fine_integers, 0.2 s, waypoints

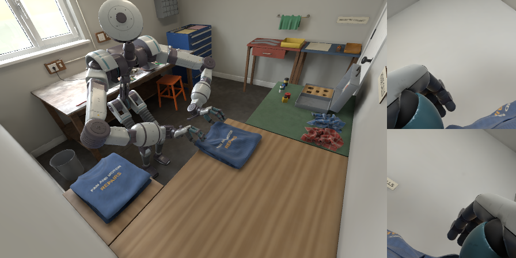R 762 -99 48, 91 4 -41, 41 2 91, 57, tips 21 18 153, 30 95 155, 6 96 154. L 758 125 47, 91 -7 -41, -41 2 -91, 59, tips 21 -16 154, 30 -95 155, 6 -96 155. Base. Camera 1259 -723 797, -51 58 -63, 79 61 -8
76231,-9917,4829,14868,15489,10050,5725,2110,1822,15345,2983,9534,15452,598,9639,15448,75791,12476,4656,-14736,15817,-10260,5866,2128,-1638,15358,2952,-9521,15473,608,-9566,15478,0,0,0

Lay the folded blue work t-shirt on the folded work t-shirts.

76937,-9959,4797,15030,15613,9968,3977,2110,2422,15345,2983,9034,15452,597,9139,15448,76618,12591,4524,-14851,15962,-10113,4113,2128,-2338,15358,2952,-9021,15473,608,-8966,15478,-21,2,0
